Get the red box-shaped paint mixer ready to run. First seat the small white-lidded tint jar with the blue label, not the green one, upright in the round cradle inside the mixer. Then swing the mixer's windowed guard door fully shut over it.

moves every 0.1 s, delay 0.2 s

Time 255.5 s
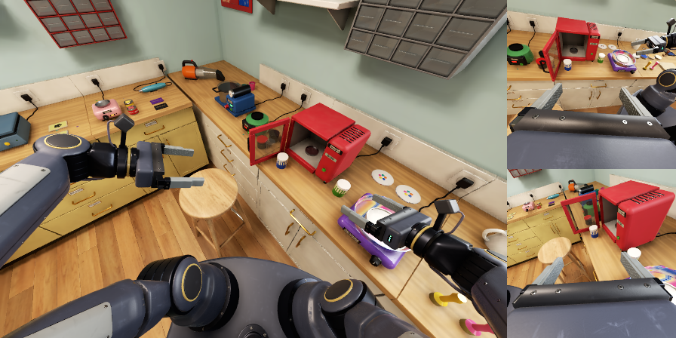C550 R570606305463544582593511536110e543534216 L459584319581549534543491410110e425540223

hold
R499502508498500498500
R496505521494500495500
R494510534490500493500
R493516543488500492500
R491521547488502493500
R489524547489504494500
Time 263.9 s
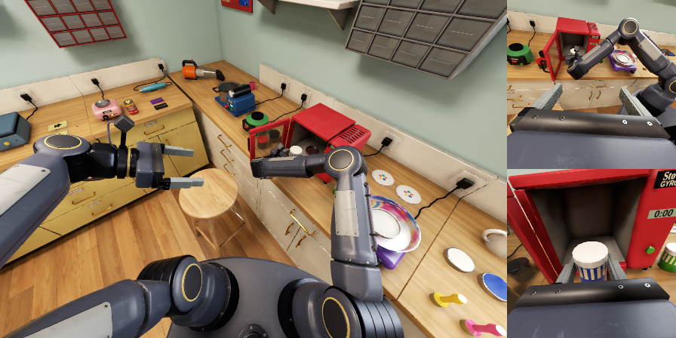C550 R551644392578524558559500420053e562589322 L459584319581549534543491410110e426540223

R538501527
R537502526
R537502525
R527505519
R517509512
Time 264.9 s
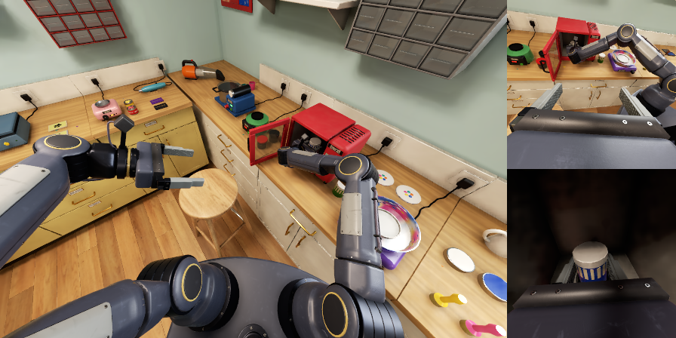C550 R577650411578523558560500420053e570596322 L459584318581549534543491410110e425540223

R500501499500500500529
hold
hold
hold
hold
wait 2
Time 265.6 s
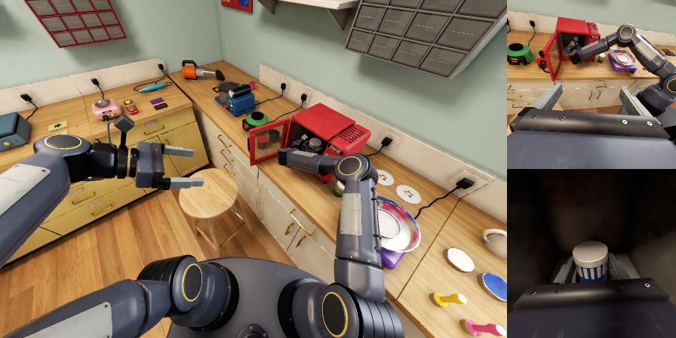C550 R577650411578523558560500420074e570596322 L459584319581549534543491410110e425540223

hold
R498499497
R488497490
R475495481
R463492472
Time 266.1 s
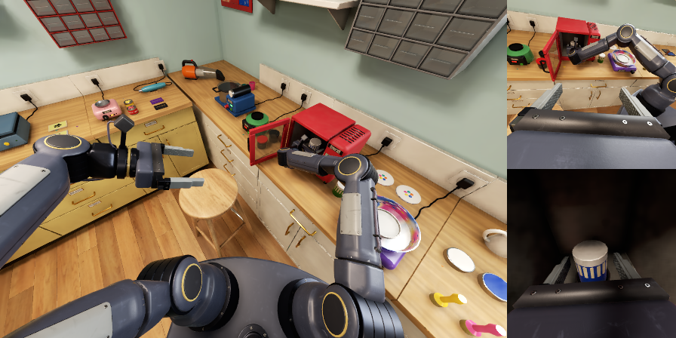C550 R575650410578523558560500420082e569596322 L459584319581549534543491410110e425540223

R458489467
R455486466499499500500
R455484468498497501460
R461479475494493502460
R469475483490489503460
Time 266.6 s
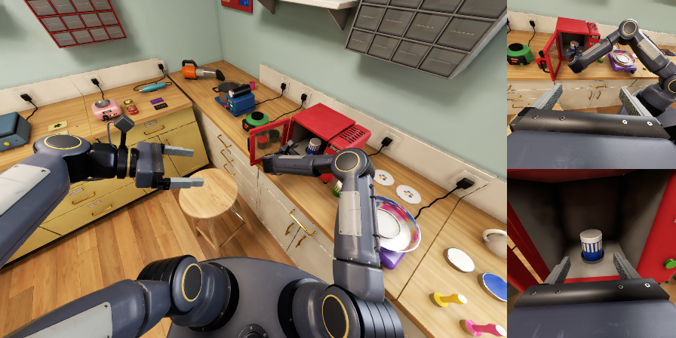C550 R552644393576525560563499422082e563588321 L459584319581549534543491410110e426540223

R476473490488486503460
R480474494488484504460
R483474495487484504460
R483474495487484504460
R483475495488485503465
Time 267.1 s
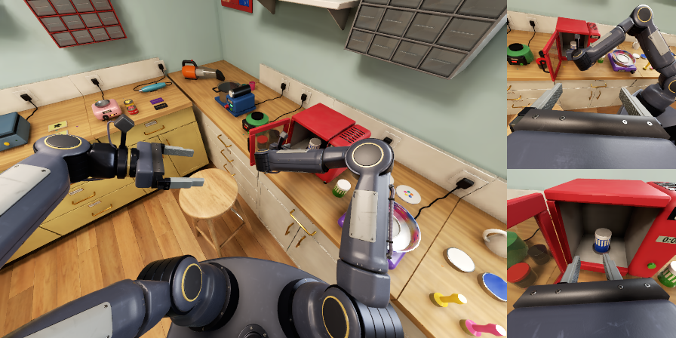C550 R540630389557543570581488442028e568574314 L459584319581549534543491410110e425540223

R482474495488484504500
R482476494488485504500
R481475494488484504500
R478475494488484504500
R475476495488484504500
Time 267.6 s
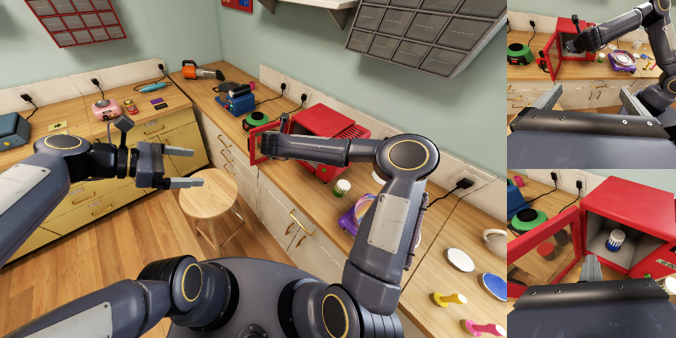C550 R531619387535560572593484467000e575564305 L459584319581549534543491410110e425540223

R470478496487485503500
R465479496487484503500e493504506
R460481496488484504500
R456481496488484504500
R453482497488485503500
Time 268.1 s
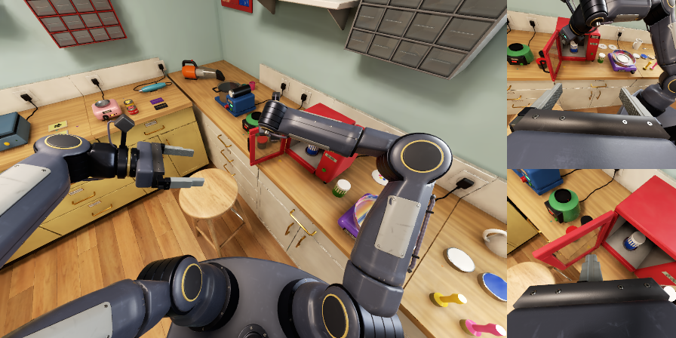C550 R512607385509579561599488501000e573564305 L459584319581549534543491410110e425540223

R452484500488485503500
R457491511489485503500
R464497522490486503500
R474505531491489503500
R484511534494492503500
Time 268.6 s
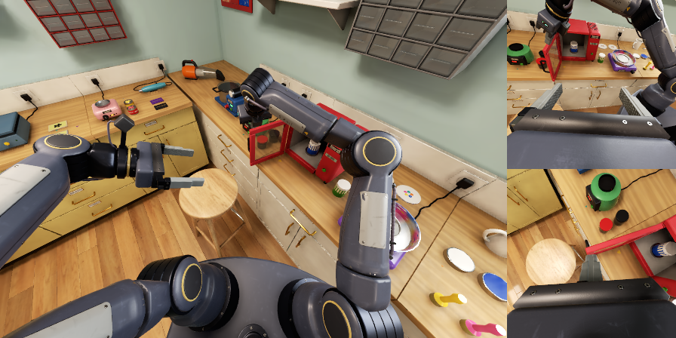C550 R492602389492589545596495527000e554570314 L459584319581549534543491410110e426540223

R497520530496495502500
R506526522
R513527514500501500500
R515524508500502500500
R510515502
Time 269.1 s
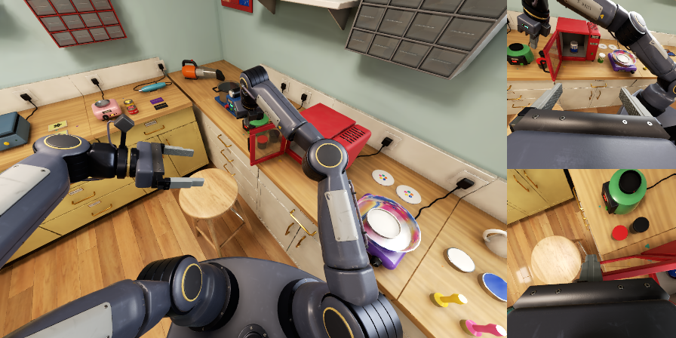C550 R490613402487592537594500534000e541581319 L459584319581549534543491410110e426540223

hold
hold
R501499499501501500500
hold
hold
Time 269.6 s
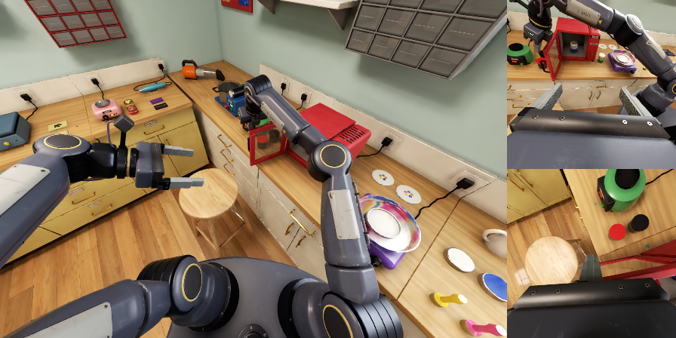C550 R492617403487592537594500533000e545582320 L459584319581549534543491410110e426540223

hold
hold
R506498489
R511498478499500500500
R518498467499501500500
R522499461498502500500
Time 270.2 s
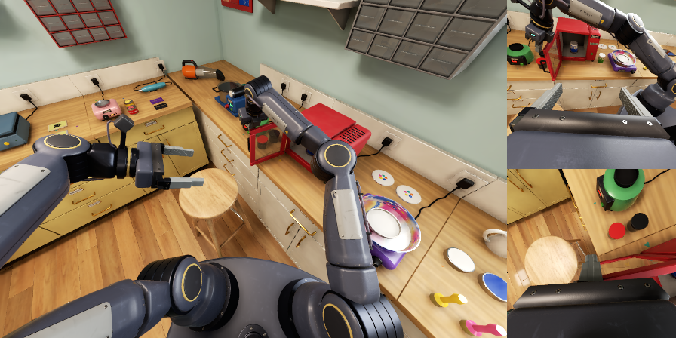C550 R494617400488592538595499533000e551580319 L459584319581549534543490410110e426540223

R527499459498502500500
R532499460497503499500e544489484
R537500464497505499500
R540500468497506500500
R544499473498507500500
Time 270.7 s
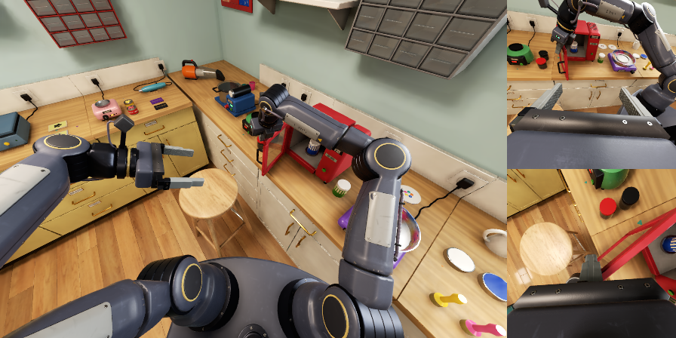C550 R508617381490593535596499528000e574574312 L459584319581549534543491410110e425540223

R546499479498508500500
R549498485499509500500
R549498490499510500500
R551497495499511500500e524497478
R550496500499511500500e520500482
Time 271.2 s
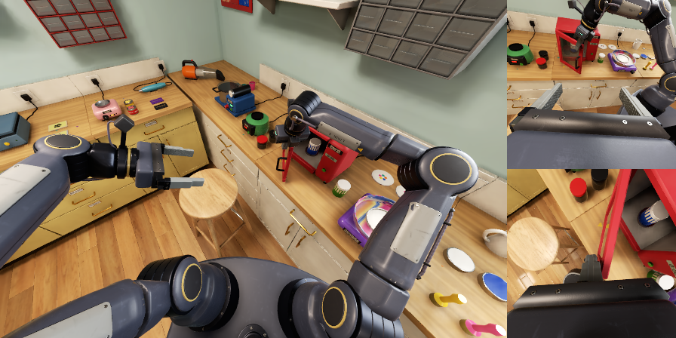C550 R532617371495594534599500513000e592568298 L459584319581549534543491410110e425540223

R547496506500510499500e516501486
R544496510500510499500
R535497511501508500500
R527497511501505500500
R519497509501503499500
